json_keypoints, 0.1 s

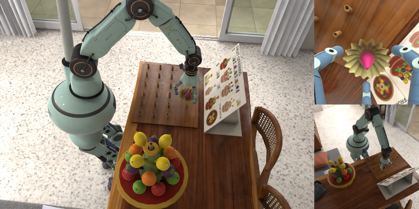R 445 -135 898, 0 0 -100, 93 -38 0, 102, tips 0 -57 146, 52 30 146, -52 30 146. Base. Camera -29 -1016 1997, 21 60 -77, 95 -32 1
{"arm": {"points": [445.3, -134.9, 1018.0, 388.6, -111.9, 898.1, 501.8, -157.8, 898.0], "thumb": [0.0, -57.2, 146.4], "index": [52.0, 30.5, 146.5], "middle": [-51.7, 29.8, 146.4]}, "base": [0.0, 0.0, 0.000]}

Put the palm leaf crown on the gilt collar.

{"arm": {"points": [445.4, -135.0, 994.8, 396.2, -114.9, 874.8, 494.6, -154.8, 874.8], "thumb": [0.0, -52.9, 146.3], "index": [41.8, 24.1, 146.5], "middle": [-41.0, 23.9, 146.4]}, "base": [-0.1, 0.1, 0.000]}
